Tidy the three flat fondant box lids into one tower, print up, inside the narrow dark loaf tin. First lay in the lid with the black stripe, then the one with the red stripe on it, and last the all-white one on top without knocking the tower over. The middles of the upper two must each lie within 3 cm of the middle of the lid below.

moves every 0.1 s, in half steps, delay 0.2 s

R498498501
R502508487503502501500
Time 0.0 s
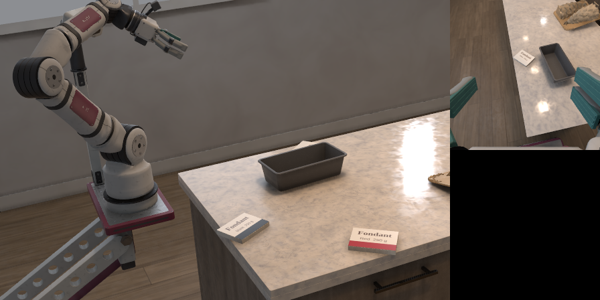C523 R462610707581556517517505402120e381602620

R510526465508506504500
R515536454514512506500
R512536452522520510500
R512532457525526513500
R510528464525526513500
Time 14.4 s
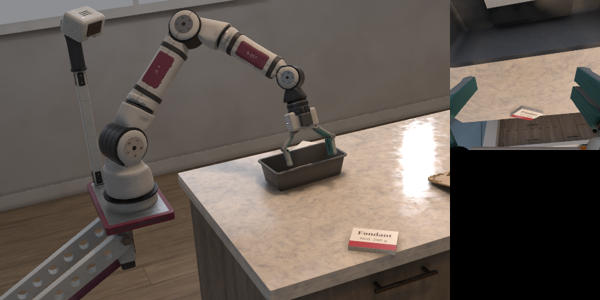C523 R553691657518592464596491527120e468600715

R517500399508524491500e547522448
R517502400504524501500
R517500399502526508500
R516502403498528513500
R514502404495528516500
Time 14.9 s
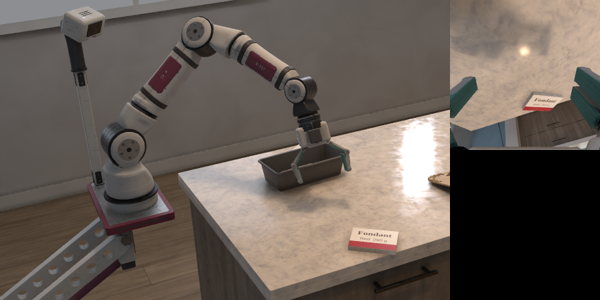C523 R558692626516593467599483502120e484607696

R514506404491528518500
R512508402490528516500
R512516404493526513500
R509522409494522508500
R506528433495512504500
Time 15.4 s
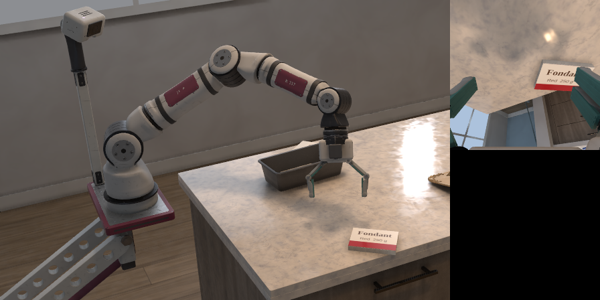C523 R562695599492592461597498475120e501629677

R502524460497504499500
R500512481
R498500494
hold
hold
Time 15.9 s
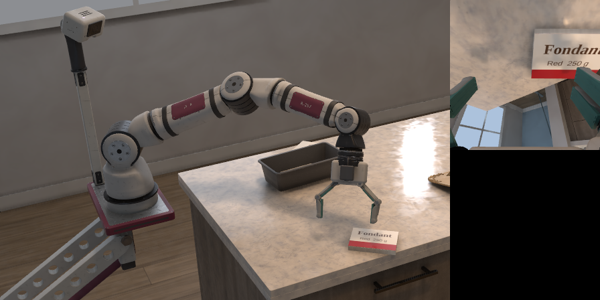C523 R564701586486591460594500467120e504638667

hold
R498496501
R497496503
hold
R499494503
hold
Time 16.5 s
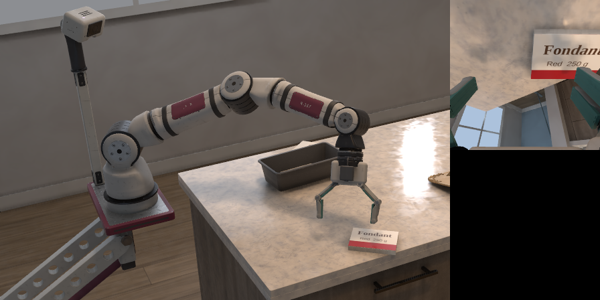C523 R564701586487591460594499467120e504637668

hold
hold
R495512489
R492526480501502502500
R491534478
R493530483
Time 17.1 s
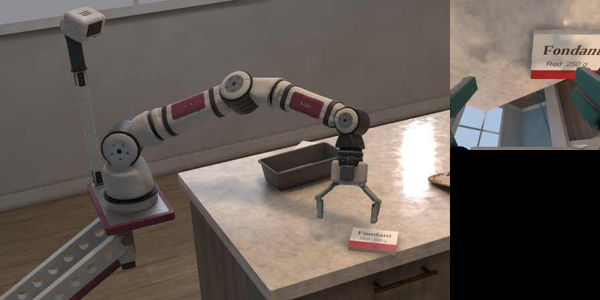C523 R563703585486591460594500467120e505639666

R496522493
R496514499
R492506507
R483504514
R474502523
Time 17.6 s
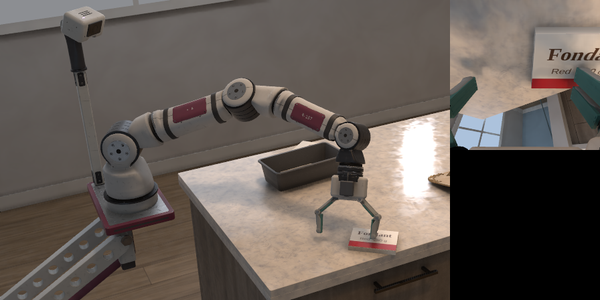C523 R562709582487591460594499466120e505641665

R465502530e498482547
R461502535e495478552
R462502533
R467502529
R474498523
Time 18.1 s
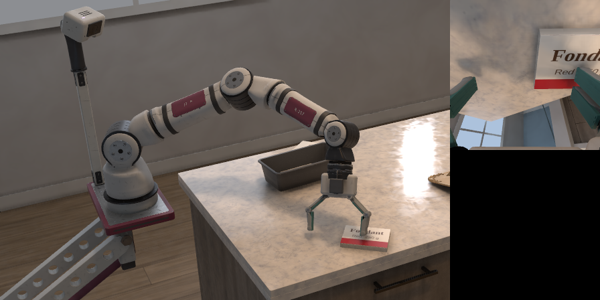C523 R556710588487591460594498466120e504634677

R485484513
R501466504
R542460500
R579468498
R586486501
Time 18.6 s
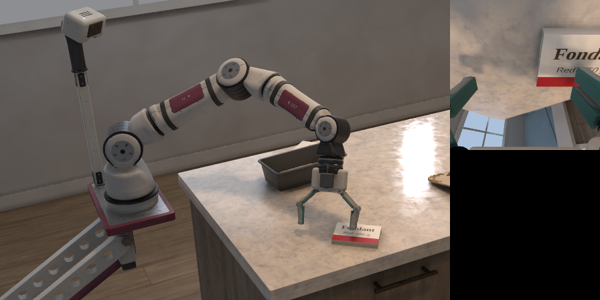C523 R554705592486591460594500466120e503632677

R569494500
R538498501
hold
hold
hold
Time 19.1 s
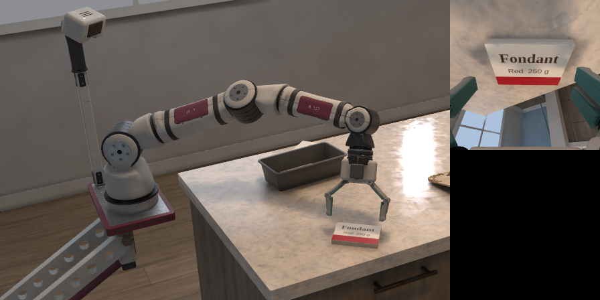C523 R571703592485591461594501466120e506644665

R500512492497500499500
R499526484
R496532480
R495524485
R495518491
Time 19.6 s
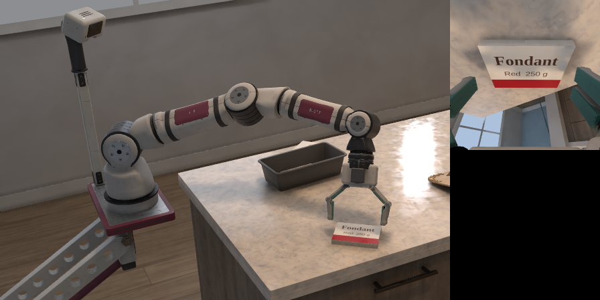C523 R571707589485590460594500466120e507647664

R496512495
hold
hold
hold
hold
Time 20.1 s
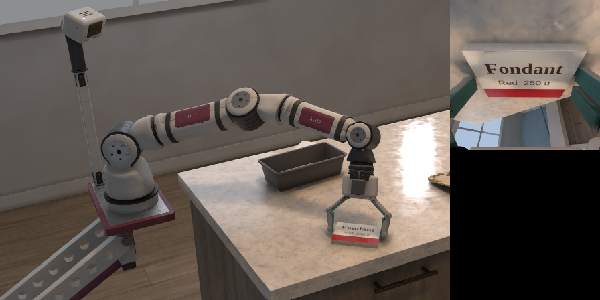C523 R570712587486590460594500466120e507648663

R497496499500502500488
hold
hold
hold
R497492503
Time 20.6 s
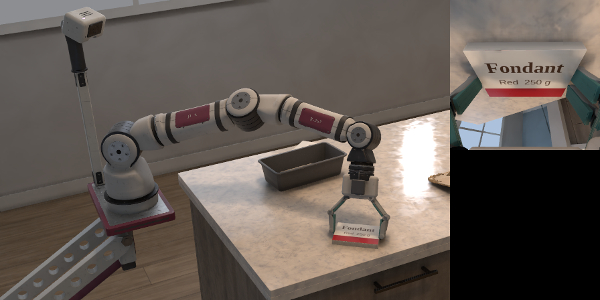C523 R570711587485590460594500465111e507649663

R497470509
R493444519500496500500
R487430546502490499500
R481432575504482499500
R477442593504476499500
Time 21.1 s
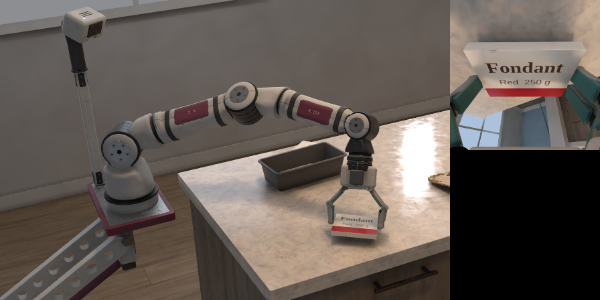C523 R569704590486590460595500468110e507644665

R473454603502472499500e462416606
R472464607503470501500e451426599
R472468607503470501500e446434590
R472470605502470499500
R476474606500472500500
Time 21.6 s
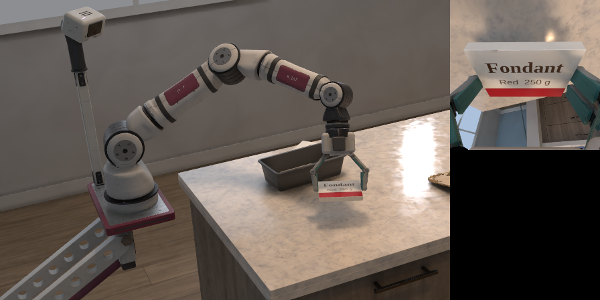C523 R563691619498592460600500495110e493618695

R476474604500472500500
R474474606500470500500
R474476604500472500500
R475480608498472501500
R474486606496472501500
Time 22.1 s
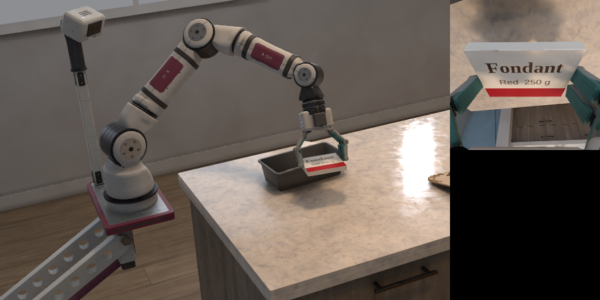C523 R556685649511591461597499523110e475604712

R476494599498476501500
R482506577500484500500
R490516547500492500500
R494512521
hold
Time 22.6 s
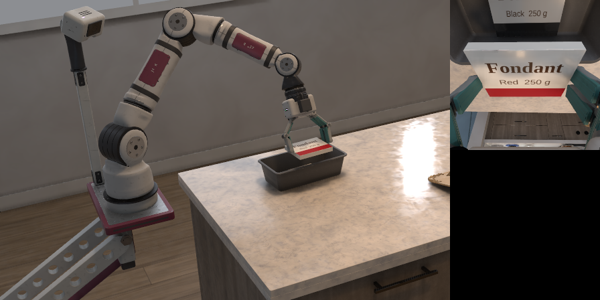C523 R551686672518590461591499541110e462599721

hold
hold
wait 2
R499498496
hold
R499498496
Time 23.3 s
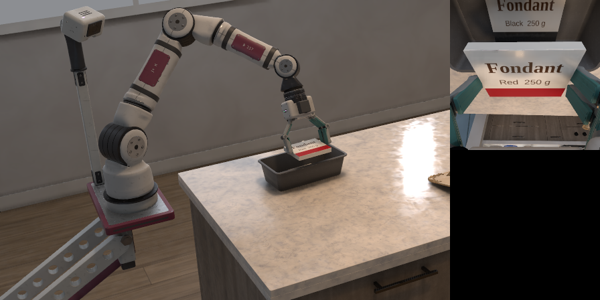C523 R551686673518591462591499541110e462599722

hold
hold
hold
R488508521
R478524543
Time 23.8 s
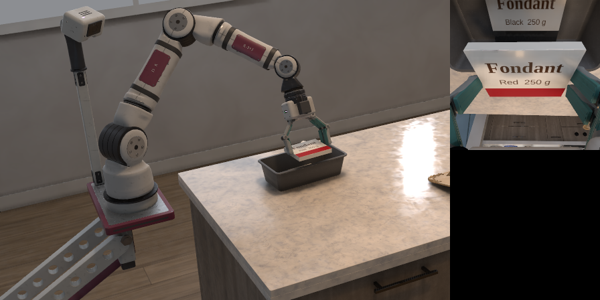C523 R551687672518591462591499541110e462599722

R480546542
R485562526
R493564511
R497552503e520526517
R497538499
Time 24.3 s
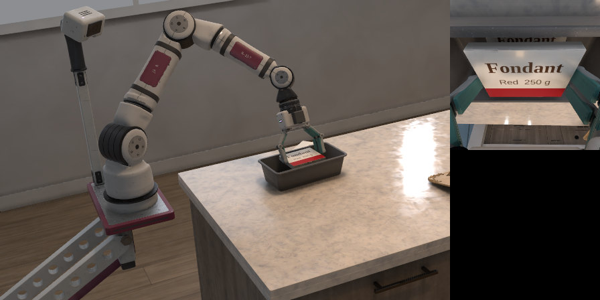C523 R547700680518591461591500541110e462603728

R498522501
R497508499
hold
hold
hold
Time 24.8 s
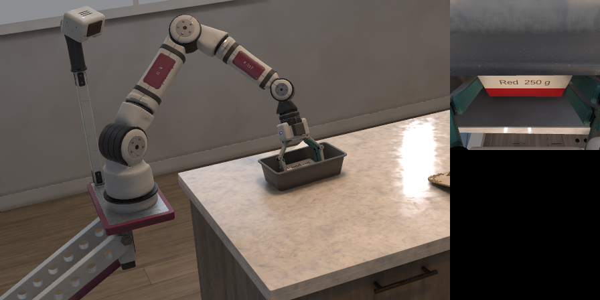C523 R547707680518591461591500541110e465606730

hold
hold
R498496501
hold
hold
hold
R500496500500500500510
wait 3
R497482499
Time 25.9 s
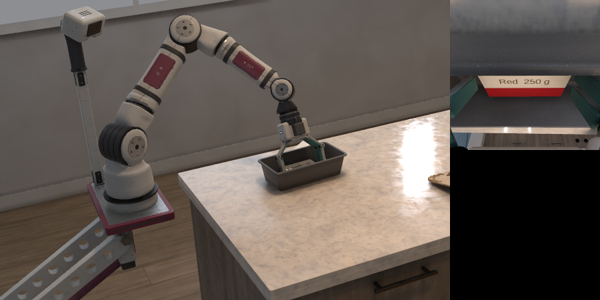C523 R547706680517591461591500541120e465606730

R497456499
R498430507500496500500
R499414523501488502500
R500426548501480502500
R505458578503472501500
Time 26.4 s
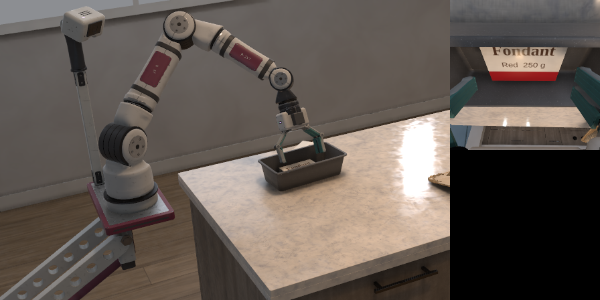C523 R547693683519591462590500545120e459600728

R506490601503468501500
R506506607500466500500
R506512607500464500500
R507514605500466500500
R510522606500466500500
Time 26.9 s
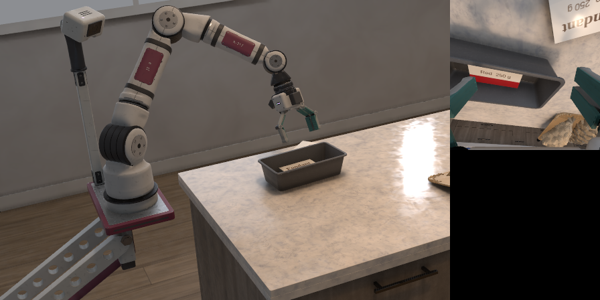C523 R549690709528591470572500569120e451598730

R514532598499466498500
R517538576499472498500
R517540543499484498500
R512532513501494497500
hold
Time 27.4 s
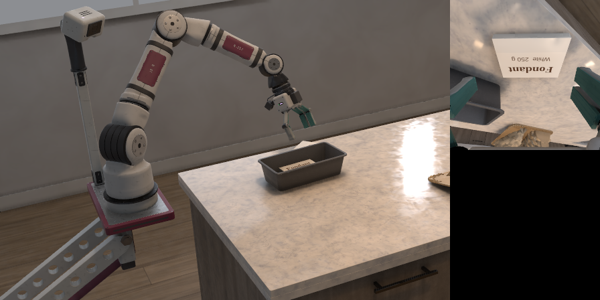C523 R553698731535591477553501585120e452602736

R501498497502498499500
hold
R499496498500500500500
R501504496
R507520489
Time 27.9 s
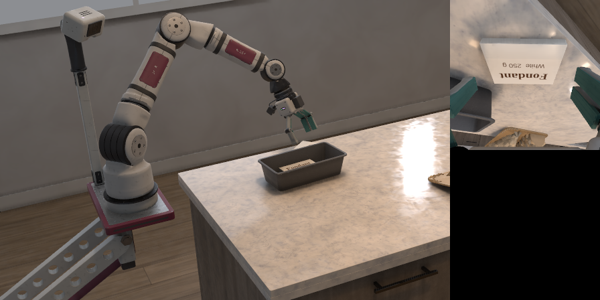C523 R554702732536591478551500586120e454604737

R510532486
R513534488500502500500
R510526491
R506516494
R503508495
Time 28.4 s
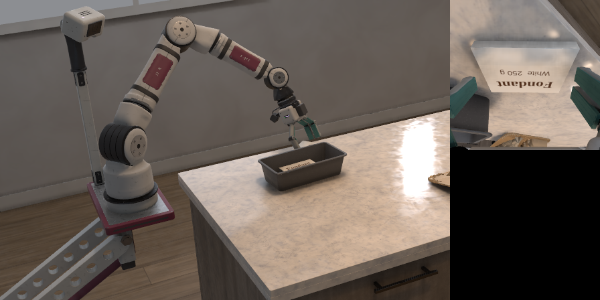C523 R557710729536591478552500585120e459609738

hold
hold
hold
R499496498500500500488
hold
hold
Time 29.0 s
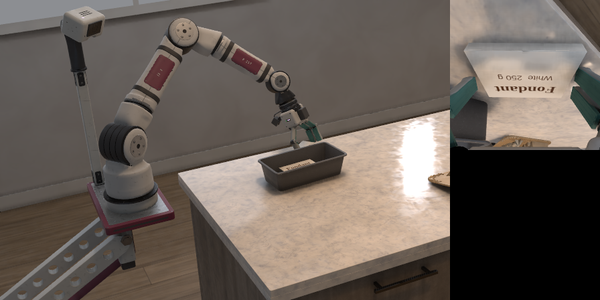C523 R557711729536591478552500585120e460609738

hold
R497482499
R497456499
R496426493500506500500
R493408483503518501500
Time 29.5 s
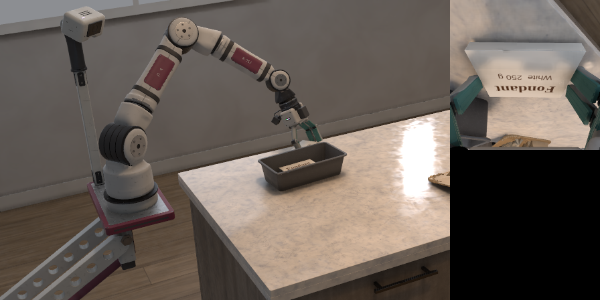C523 R558707729536591478552500585110e459608737

R488402468503526501500
R482408449501530502500e476474484
R474424431501532502500e478476484
R469442413500532500500
R467458406500532500500
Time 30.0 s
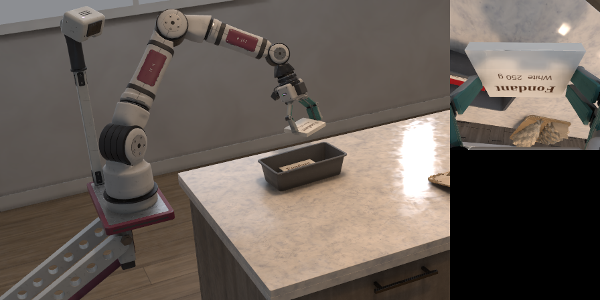C523 R555686720530591472568500573110e453601733

R465462402500532500500
R467482406498532501500
R468514409497532499500
R477538434497524499500
R487546464497514499500
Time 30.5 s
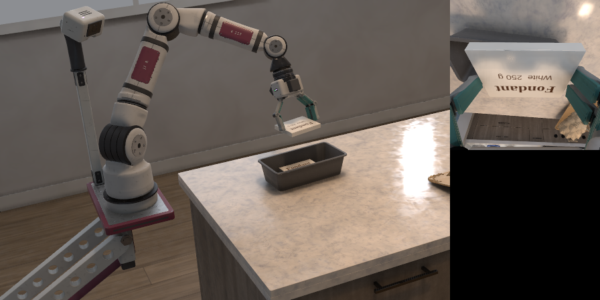C523 R546678695521591465586500550110e449595727

R495534489498506501500
R497514499
hold
hold
hold
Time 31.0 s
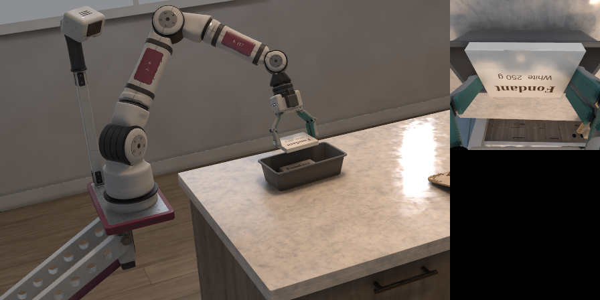C523 R544687688517591462591500541110e453598728

R499496498
R501496496
R505500482
R511506467
R515516460
R514526464
